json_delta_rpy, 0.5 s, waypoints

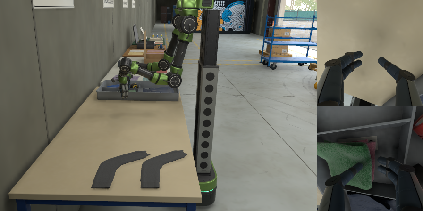R 526 -258 870, 0 23 -97, -2 -97 -23, 34, tips 0 -26 145, 12 25 146, -12 25 146. L 504 256 973, -1 3 -100, 41 -91 -3, 36, tips 0 27 146, 12 -26 146, -12 -27 146. Base. Camera 285 2170 1556, -1 -95 -32, -100 1 2

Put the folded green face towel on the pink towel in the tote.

{"right": {"position": {"x": -0.4, "y": -1.9, "z": 3.0}, "rotation": {"roll": -2.7, "pitch": -0.1, "yaw": 0.1}, "grip": 0.30, "thumb": {"thumb_x": 0.0, "thumb_y": -2.1, "thumb_z": 0.6}, "index": {"index_x": 0.0, "index_y": 2.6, "index_z": 0.0}, "middle": {"middle_x": 0.0, "middle_y": 3.8, "middle_z": 0.0}}, "left": {"position": {"x": 0.0, "y": -0.1, "z": 0.1}, "thumb": {"thumb_x": 0.0, "thumb_y": -0.2, "thumb_z": 0.0}, "index": {"index_x": 0.0, "index_y": 0.1, "index_z": 0.1}, "middle": {"middle_x": 0.0, "middle_y": 0.2, "middle_z": -0.1}}}
